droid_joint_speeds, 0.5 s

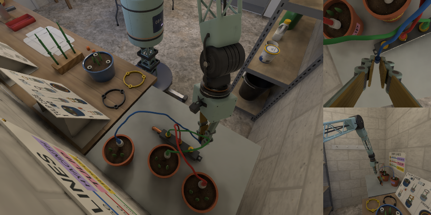R joints 37 55 88 -11 20 96, 803 -607 125, 21 -24 -95, -81 51 -30, 13. Torso joints 227. Camera 793 -880 734, -31 42 -86, 82 58 -1

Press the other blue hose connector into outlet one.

[-0.10, 0.04, -0.03, -0.95, 0.25, 0.40, 1.00, 0.000]
